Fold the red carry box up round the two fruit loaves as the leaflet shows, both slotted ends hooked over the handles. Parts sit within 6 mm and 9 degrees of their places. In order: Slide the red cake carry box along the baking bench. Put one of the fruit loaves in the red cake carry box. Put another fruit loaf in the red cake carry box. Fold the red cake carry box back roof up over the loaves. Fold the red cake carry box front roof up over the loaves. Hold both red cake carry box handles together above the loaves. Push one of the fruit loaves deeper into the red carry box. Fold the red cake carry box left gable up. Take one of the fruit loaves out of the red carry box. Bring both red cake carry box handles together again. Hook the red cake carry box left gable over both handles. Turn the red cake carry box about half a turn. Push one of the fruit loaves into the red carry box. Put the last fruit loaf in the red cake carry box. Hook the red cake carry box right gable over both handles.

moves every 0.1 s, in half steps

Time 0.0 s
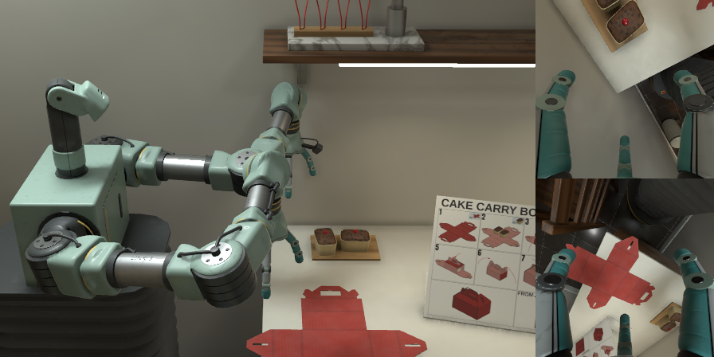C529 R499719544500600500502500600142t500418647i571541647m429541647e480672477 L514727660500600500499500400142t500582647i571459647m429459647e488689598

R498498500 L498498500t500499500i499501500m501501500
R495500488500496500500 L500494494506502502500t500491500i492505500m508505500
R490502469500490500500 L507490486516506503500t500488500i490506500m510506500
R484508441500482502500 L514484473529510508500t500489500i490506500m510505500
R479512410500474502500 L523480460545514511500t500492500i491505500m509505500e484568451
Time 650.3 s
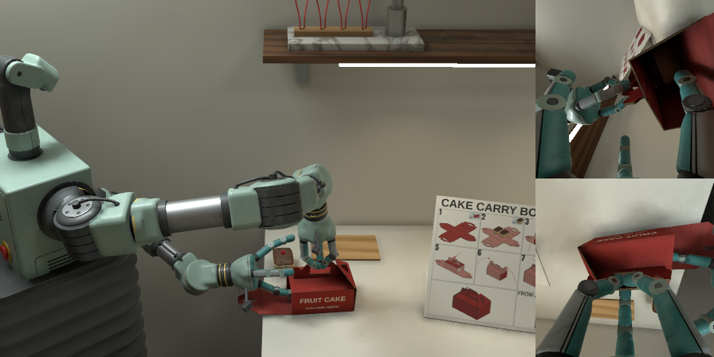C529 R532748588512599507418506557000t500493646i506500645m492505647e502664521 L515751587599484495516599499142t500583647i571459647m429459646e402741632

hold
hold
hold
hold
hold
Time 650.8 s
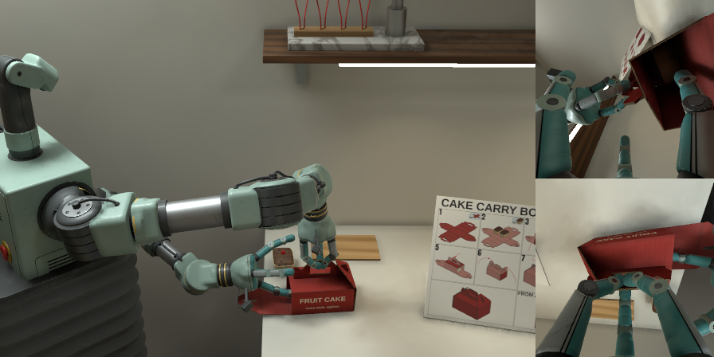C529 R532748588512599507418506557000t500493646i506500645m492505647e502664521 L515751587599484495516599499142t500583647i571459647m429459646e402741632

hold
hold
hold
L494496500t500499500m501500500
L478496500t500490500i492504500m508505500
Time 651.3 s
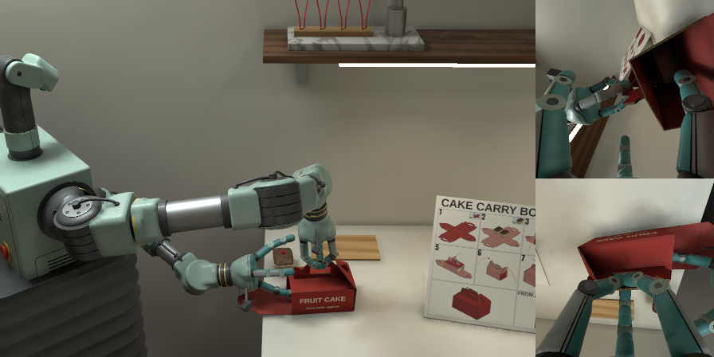C529 R532748588512599507418506557000t500493646i506500645m492505647e502664521 L515751587599484495516599499142t500583647i571459647m429459646e402741632

L458494503502496500500t500488500i490506500m511506500
L429490505t500489500i491505500m510506500
L409484507500494500500t500492499i492505499m510505499
L398478518500494502500t500494500i492505500m504502500e434524551
L399470532498494504500t500495500i497502500m504502500e433514561
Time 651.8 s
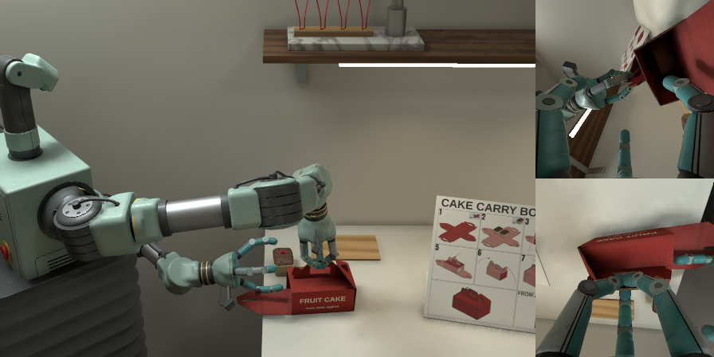C529 R532748588512599507418506557000t500493646i506500645m492505647e502664521 L501749589599485497515599500114t500566647i556468647m444468646e392746638

L412470553491496507500t500495500i497502500m503502500e435502569
L428476571483494511500t500498501i490505501m512507501e437498567
L456492579465496513500t500501500i498501500m502501500
L480510577447496512500t500499500i497502500m504502500
L503526570431496511500t500485500i484510499m515509499
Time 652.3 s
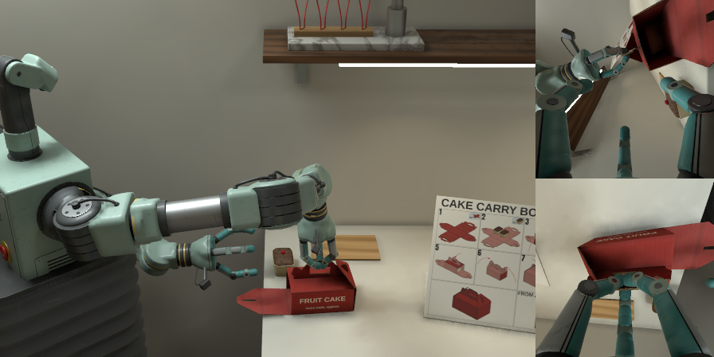C529 R532748588512599507418506557000t500493646i506500645m492505647e502664521 L489747602600493502507598484103t500563647i551471647m450471647e380746650

L513536563425496510500t500498499i502499499m497498499
L520540560423496510500m494496500e480512494
L522540558423498508500m489494500e486508495
L522542558423498508500e488508495
L522540556425498508500e490508495
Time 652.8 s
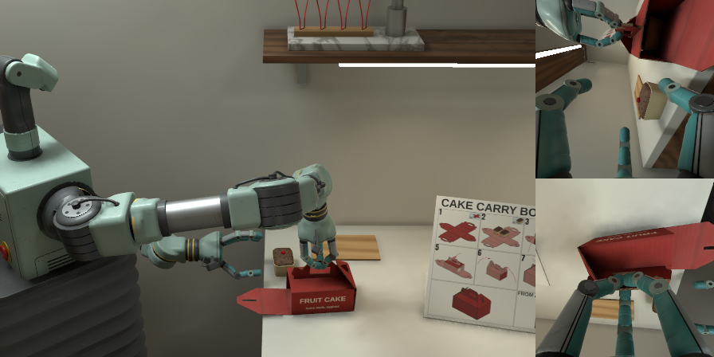C529 R532748588512599507418506557000t500493646i506500645m492505647e502664521 L493755615600503505501576435105t500561646i552470647m448470647e375749649

L516534547435498507500e494506494
L513526537447498506500e495508490
L506514523468498504500
hold
L498500504
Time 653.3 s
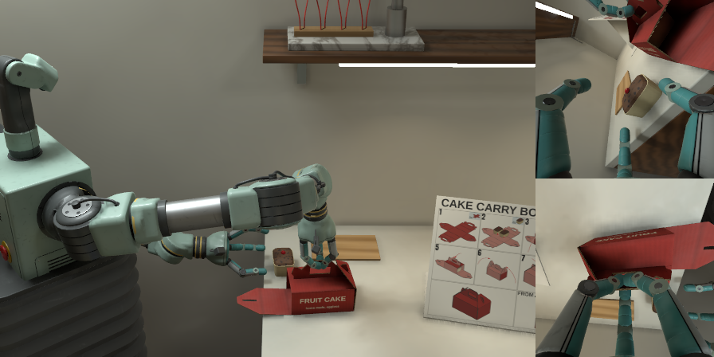C529 R532748588512599507418506557000t500493646i506500645m492505647e502664521 L496761622600509505500550413105t500561646i552470646m447470647e373751648

L498498502
hold
hold
hold
hold
